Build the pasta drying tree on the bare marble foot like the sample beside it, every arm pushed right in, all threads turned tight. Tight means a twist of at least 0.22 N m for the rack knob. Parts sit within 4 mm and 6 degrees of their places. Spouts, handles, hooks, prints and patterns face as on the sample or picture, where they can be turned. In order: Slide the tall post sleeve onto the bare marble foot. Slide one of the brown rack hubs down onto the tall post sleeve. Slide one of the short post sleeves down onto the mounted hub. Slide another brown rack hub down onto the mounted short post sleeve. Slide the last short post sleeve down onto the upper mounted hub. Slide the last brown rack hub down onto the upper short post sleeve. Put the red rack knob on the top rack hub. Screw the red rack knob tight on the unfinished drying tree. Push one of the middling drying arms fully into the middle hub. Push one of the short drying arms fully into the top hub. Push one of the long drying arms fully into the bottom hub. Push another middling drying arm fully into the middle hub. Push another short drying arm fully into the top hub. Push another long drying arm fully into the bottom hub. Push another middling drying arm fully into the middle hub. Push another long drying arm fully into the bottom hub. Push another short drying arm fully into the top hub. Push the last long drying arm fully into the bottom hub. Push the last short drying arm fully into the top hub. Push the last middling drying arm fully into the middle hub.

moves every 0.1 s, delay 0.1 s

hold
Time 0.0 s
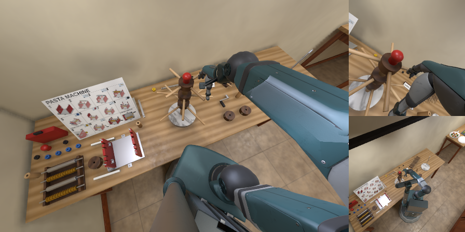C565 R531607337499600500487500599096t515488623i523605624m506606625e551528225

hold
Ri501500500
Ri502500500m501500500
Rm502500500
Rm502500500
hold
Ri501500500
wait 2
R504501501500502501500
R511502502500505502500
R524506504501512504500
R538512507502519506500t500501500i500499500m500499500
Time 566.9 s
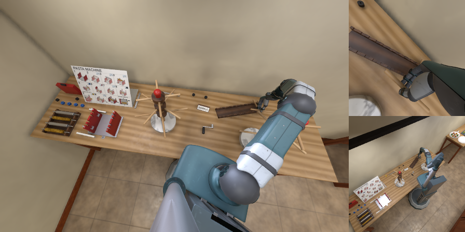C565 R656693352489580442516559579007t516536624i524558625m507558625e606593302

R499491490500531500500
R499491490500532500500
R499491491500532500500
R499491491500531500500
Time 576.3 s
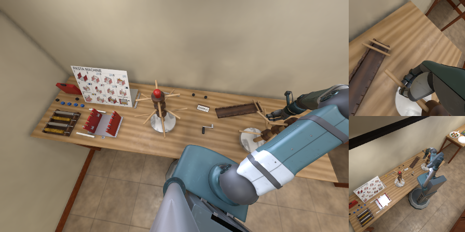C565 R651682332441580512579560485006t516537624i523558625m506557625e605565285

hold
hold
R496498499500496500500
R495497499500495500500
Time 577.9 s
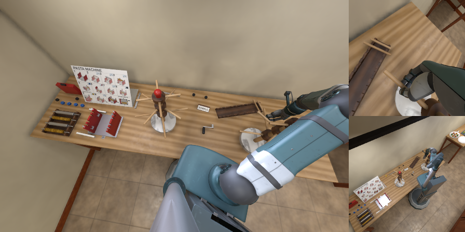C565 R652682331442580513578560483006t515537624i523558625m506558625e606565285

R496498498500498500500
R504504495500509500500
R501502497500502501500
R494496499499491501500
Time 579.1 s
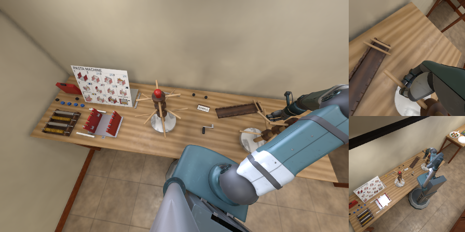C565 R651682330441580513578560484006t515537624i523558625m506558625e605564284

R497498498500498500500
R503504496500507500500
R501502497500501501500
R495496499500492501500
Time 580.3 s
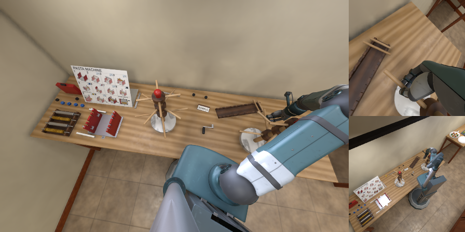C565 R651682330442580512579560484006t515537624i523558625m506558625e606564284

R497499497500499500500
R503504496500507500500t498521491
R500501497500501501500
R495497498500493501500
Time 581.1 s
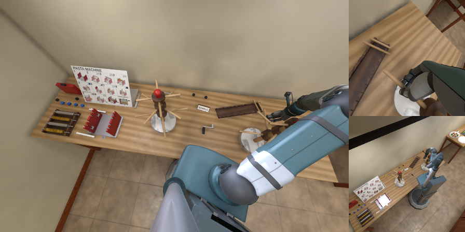C565 R651682330442580512579560484006t515537624i523558625m506558625e606564284

R497499498500497500500
R502503496500506500500
R502503496500504500500
R499500497500498501500
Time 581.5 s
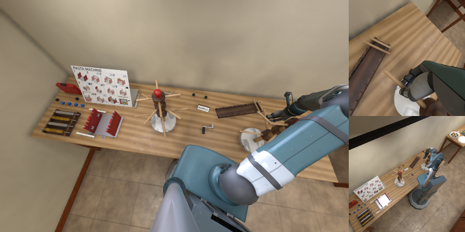C565 R651682329442580513579560484006t515537624i523558625m506558625e605564284

R497499498
R497499498
R498500497500499500500
R499500497
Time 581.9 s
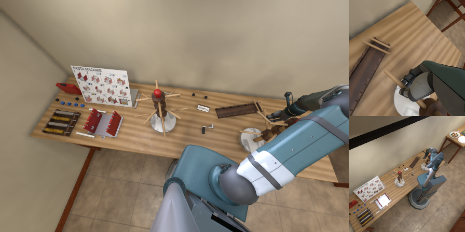C565 R651682329441580511579560486006t515537624i523558625m506558625e605564284

hold
hold
R497499498500498501500
R497498498500497500500
R500501496500502500500
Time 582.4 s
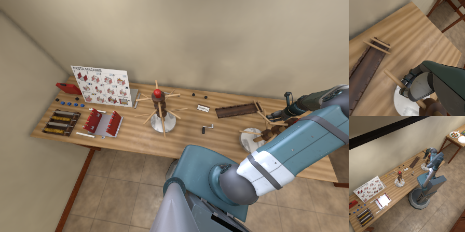C565 R650682330441580510579560487006t515537624i523558625m506558625e605564284

R504504495500507501500
R500501496500500501500
R494496498500492500500
R497499497500498500500
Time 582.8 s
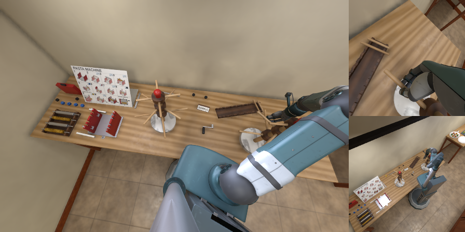C565 R651682329441580511579560485006t515537624i523558625m506558625e605564284

R503503495500507501500
R500501497500502501500
R495497498500493500500
R497499497500498500500
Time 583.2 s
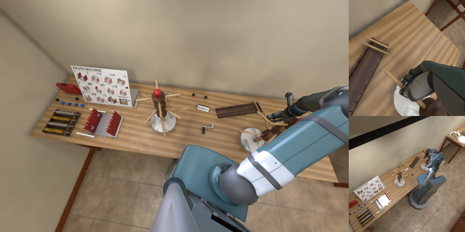C565 R651682329441580512579560485006t515537624i523558625m506558625e605564284

R502503496500506501500
R500501496500501501500
R496497498500494500500
R498499497500499500500
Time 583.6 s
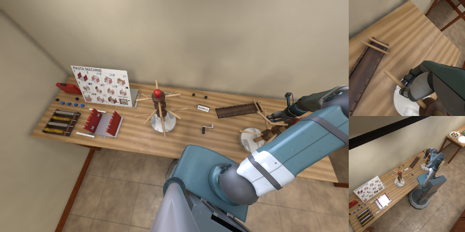C565 R651682329441580511579560486006t515537624i523558625m506558625e605563284

R502503495500506500500
R500501496500501501500
R495497498499494501500
R498499497500499500500
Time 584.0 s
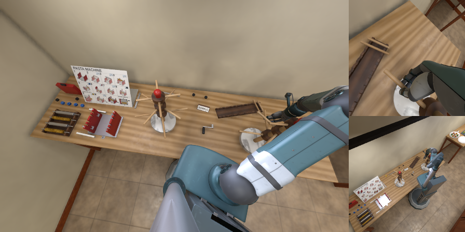C565 R651682329441580512579560485006t515537624i523558625m506558625e605563284

R502503495500506500500
R500501496500501501500
R496497498500493501500
R498499497500498500500
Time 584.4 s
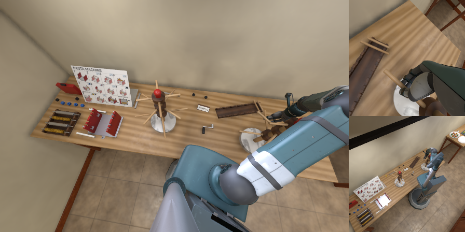C565 R651682328441580512579560485006t515537624i523558625m506558625e605563283

R502503496500506500500
R500501496500501501500
R496497498500494501500
R498499497500499500500
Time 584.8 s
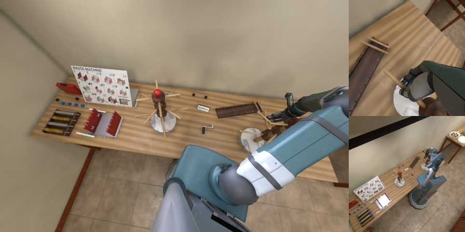C565 R651682328441580511579560486006t515537624i523558625m506558625e605563284

R502502495500506500500
R500501496500501500500
R495498498500494501500
R497499497500498501500
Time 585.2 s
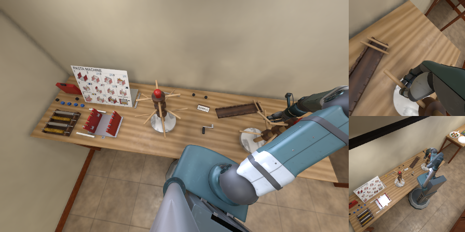C565 R650682328441580511579560487006t515537624i523558625m506558625e604563283

R502502495500506500500
R500500496500501500500
R496497498500494501500
R498500497500499501500
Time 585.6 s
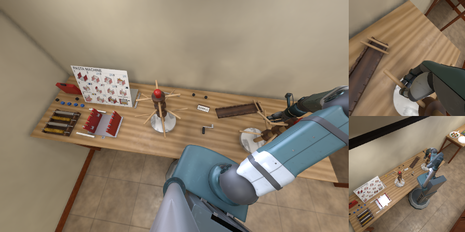C565 R650682328441580512579560486006t515537624i523558625m506558625e605563283

R502503495500506500500
R500501496500501500500
R496497498500494501500
R496498498500496501500
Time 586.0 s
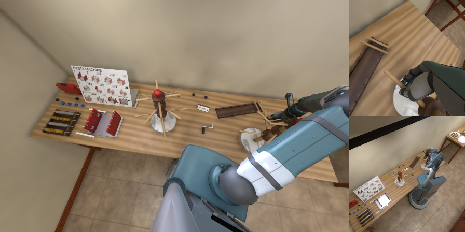C565 R650682328441580512579560485006t515537624i523558625m506558625e605563283

R499500497500501500500
R501501496500502500500
hold
hold
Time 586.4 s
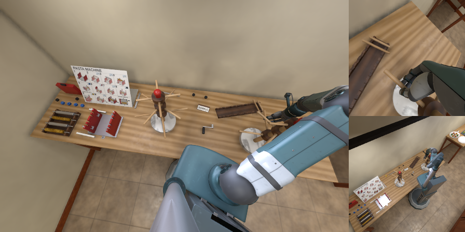C565 R650682328441580511579560487006t514537624i523558625m506558625e605563283

hold
R498499498500498501500
R497499498t500521492m500488494
R500501496500502500500
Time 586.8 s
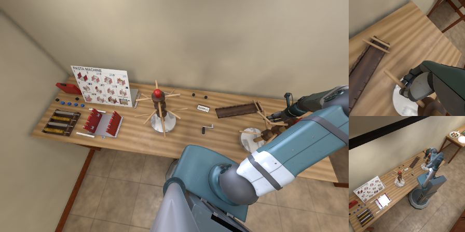C565 R650682328441580510579560488006t514537624i523558625m506558625e605563283

R503503496500506500500
R500500497500500500500
R496497499500493500500
R498499498500498500500
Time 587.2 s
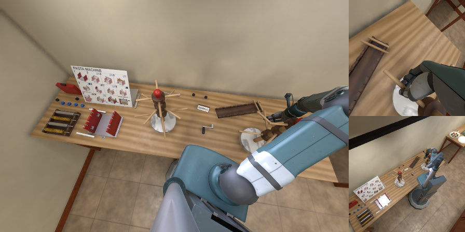C565 R650682328441580511579560487006t515536624i523557625m507557625e605563283

R502502496500506501500
R502502497500504501500
R499500498500498500500
R497499498500497500500
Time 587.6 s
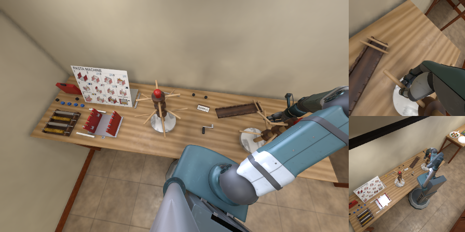C565 R650682328441580512579560485007t515536624i523557625m507557625e605563283

hold
hold
hold
R498498498500498500500
R498498498500497500500
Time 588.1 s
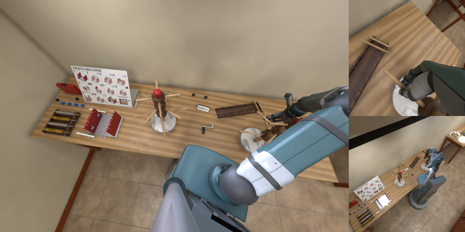C565 R650682328441580511579560486006t515536624i523557625m507557625e605563283

R501500497500502500500
R503502496500506501500
R500500497500500501500
R495497499500493500500
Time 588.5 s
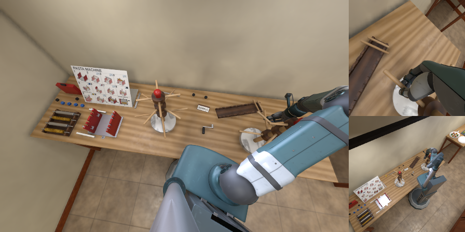C565 R651682328441580512579560484007t515536624i523557625m507557625e605563283

R498498498500498500500
R502502496500505500500
R502502496
R499499498500499501500
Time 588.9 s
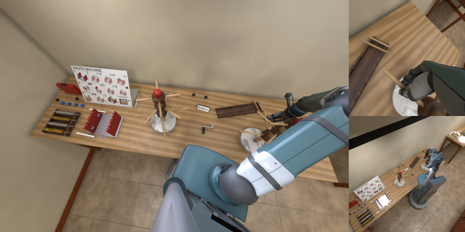C565 R651682328442580512579560485007t515536624i523557625m507557625e605563283

hold
R498499498500498500500
hold
hold
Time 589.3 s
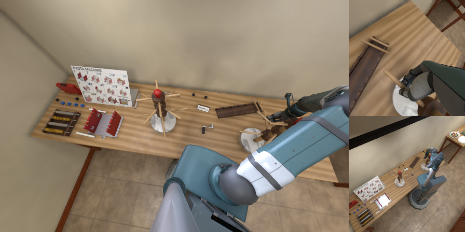C565 R650682328441580511579560486007t515536624i523557625m507557625e605563283

R498500499500498500500
R497500500500497500500t499517494i499492497m498492496
R497500500500497501500t500506498i500497499m499497499
Rt500499500i500501500m500501500
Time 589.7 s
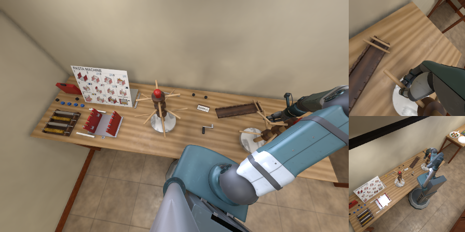C565 R650682328441580509579560488007t515536624i523557625m507557625e605563284

Rt500497500i500503500m501503500
R500499499500500500500t500497500i500503500m501503500
R500499499
hold
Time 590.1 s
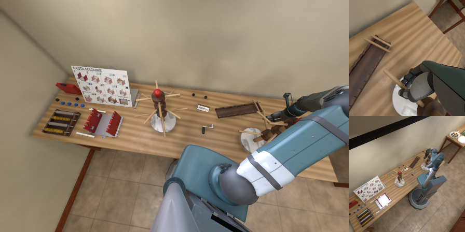C565 R650682328441580508579560489012t515533624i523560625m507560625e605563284

Rt500499500m499501500
R500500501m499501500
R503497505i500501500
R505494509
R504492511m500501500
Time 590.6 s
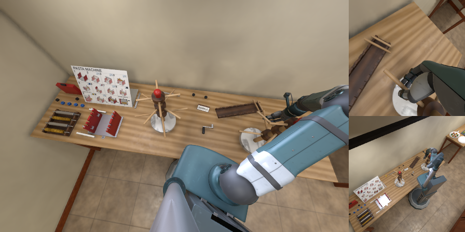C565 R650681329441580508579560489015t515532624i523561625m507562625e605563284

R501489511
R498478513
R494466515501501499500
R491457517
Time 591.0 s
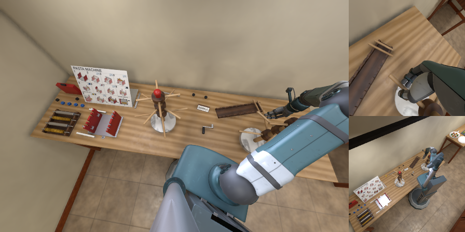C565 R651675334440580508579560489016t515532624i523562625m507562625e603562285

R490454518501501499500
R491453520501501499500
R491453521501501499500
R491453521501502499500
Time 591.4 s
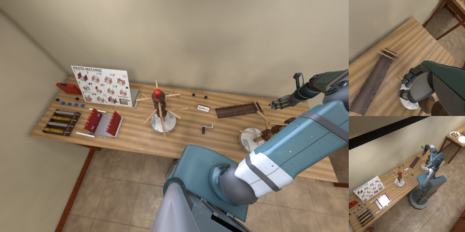C565 R647656342442581511580559489016t515532624i523562625m507563625e595554284

R491453521
R491453521501501500500
R490453521501501499500
R490454520501501499500
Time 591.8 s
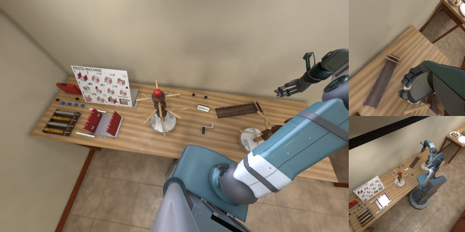C565 R643634352444582514581558488016t515532624i523562625m507563625e589549283

R490454520501501499500
R492459518501502500500
R493466516
R496477511
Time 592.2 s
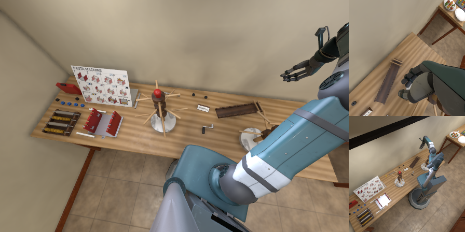C565 R639615360445582516581557487016t515532624i523562625m507563625e586548285

R498488506501500500500
R499495503
R499498501
R500500500500500500500
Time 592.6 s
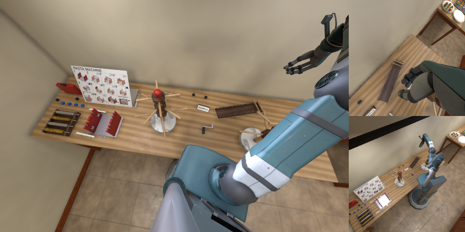C565 R638608364445582517581557487016t515532624i523562625m507563625e585549286

R500500500
hold
B500500504
B500500511
B500500519
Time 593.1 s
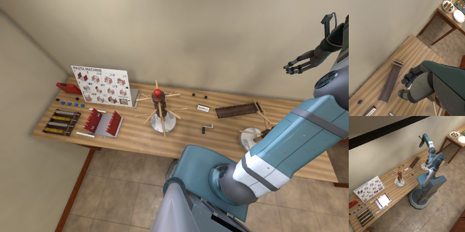C565 R638608364445582517581557487016t515532624i523562625m507563625e585549286

B500500527
R499500500 B500500535
B500500541
R499500501 B500500547
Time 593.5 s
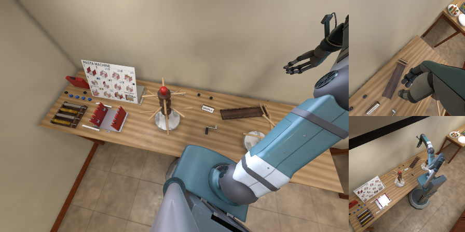C565 R638608364445582517581557487016t515532624i523562625m507563625e585549286

B500500554
B500500560
B500500564
B500500569
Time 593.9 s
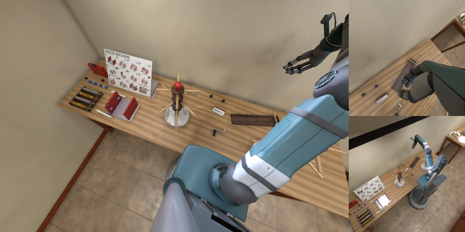C565 R638608364445582517581557487016t515532624i523562625m507563625e584549287

B500500573
R499499500 B500500576
B500500579
B500500580
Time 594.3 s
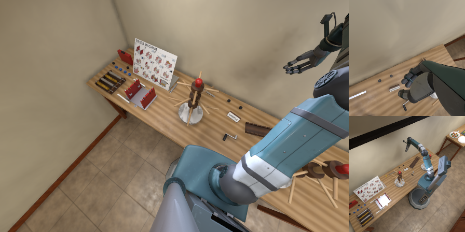C565 R637608364445582517581557487016t515532624i523562625m507563625e585549286

R500500500 B500500582
B500500582
B500500582
B500500581
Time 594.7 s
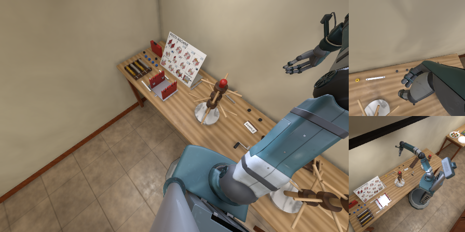C565 R637608364445582517581557487016t515532624i523562625m507563625e585549286

B500500578
B500500575
B500500573
B500500569
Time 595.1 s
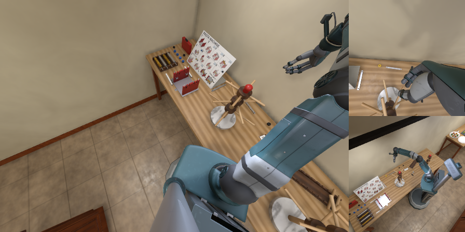C565 R637608364445582517581557487016t515532624i523562625m507563625e584549287

B500500564
B500500558
R501500499 B500500553
B500500546
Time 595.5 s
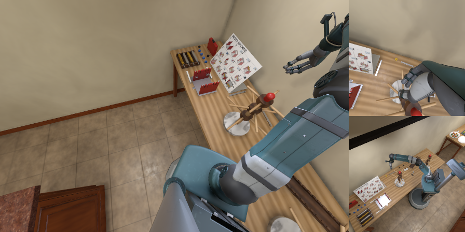C565 R637608364445582517581557487016t515532624i523562625m507563625e585549286

B500500540
B500500532
R501500499 B500500525
B500500518
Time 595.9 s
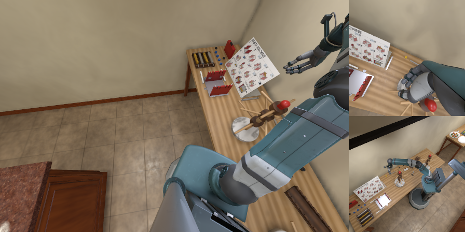C565 R638608364445582517581557487016t515532624i523562625m507563625e585549286

R501500499 B500500510
R501500500 B499500503
B494500500
B486500500
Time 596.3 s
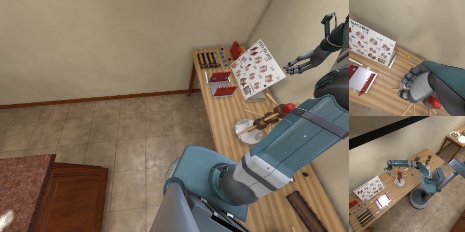C565 R638608364445582517581557487016t515532624i523562625m507563625e585549286

B476500500
B468500499
B461500499
B454500500
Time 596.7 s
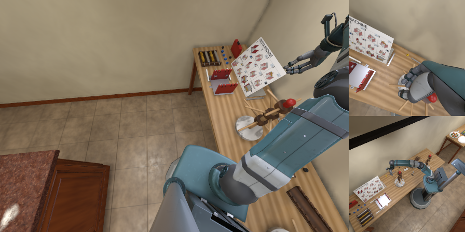C565 R638608364445582517581557487016t515532624i523562625m507563625e584549284

B448500500
B443500500
B438500500
B435500501
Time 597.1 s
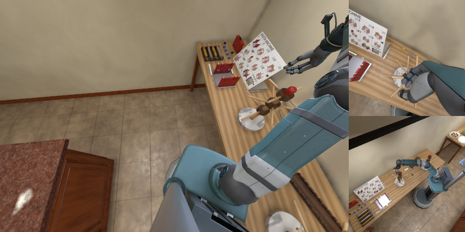C565 R638608364445582517581557487016t515532624i523562625m507563625e585549286

B433500501
B431500500
B431500500
B432500500
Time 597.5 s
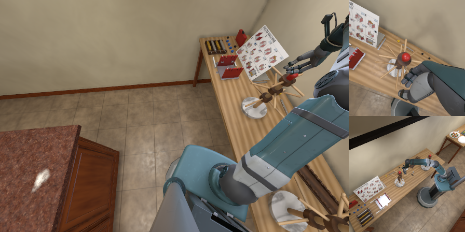C565 R638608364445582517581557487016t515532624i523562625m507563625e585549286

B434500500
B437500500
B441500501
B446500501
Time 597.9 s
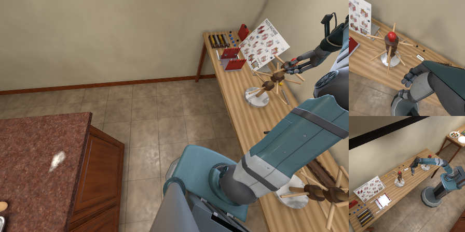C565 R638608364445582517581557487016t515532624i523562625m507563625e586549286

B452500500
B459500500
B466500500
B474500500
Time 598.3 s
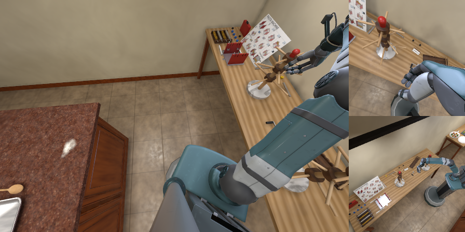C565 R638608364445582517581557487016t515532624i523562625m507563625e586549286

B482500500
B490500500
B497500498
B501500491
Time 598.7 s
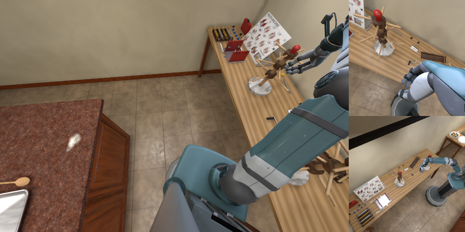C564 R638608364445582517581557487016t515532624i523562625m507563625e586549287

B501500481
R501500499 B500500470
B500500461
R501499499 B500500453
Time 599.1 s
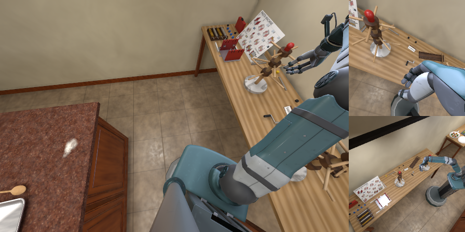C565 R638608364445582517581557487016t515532624i523562625m507563625e586549286

R501500500 B500500445
B500500438
R501500499 B500500432
B500500428
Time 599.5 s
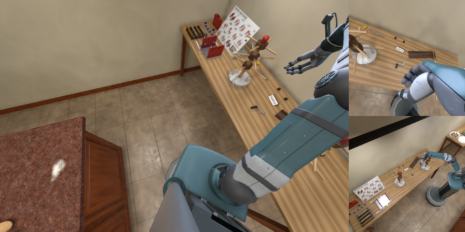C565 R638608363445582517581557487016t515532624i523562625m507563625e586549286

B500500425
B500500422
B500500421
B500500422
